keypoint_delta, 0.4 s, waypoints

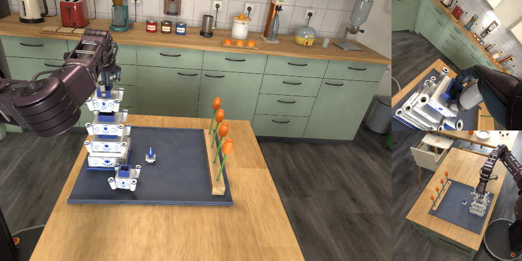R -242 400 813, 0 100 0, -6 0 100, 37, tips 13 15 104, 20 64 105, 5 65 105, -9 36 47, -18 35 42. Base. Camera 1534, 5 54 84, 100 -9 0

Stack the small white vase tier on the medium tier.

R501505501498500514500500484t502523494i499488498m500488497r500500500l500500500 B500500500
